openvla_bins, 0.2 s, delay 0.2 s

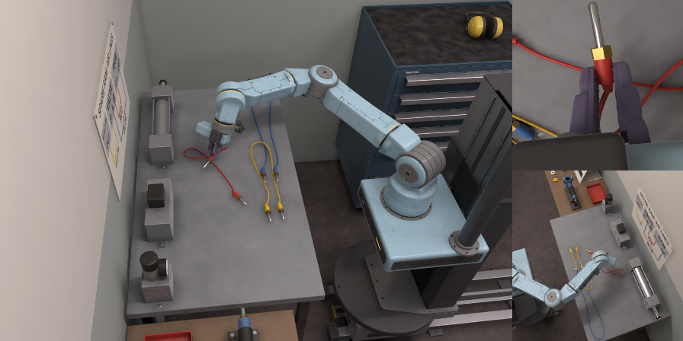R -130 -47 1484, -28 86 42, -87 -41 26, 12. Camera 1143, 2 -68 -73

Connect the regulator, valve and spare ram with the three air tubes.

123 118 136 127 147 150 0
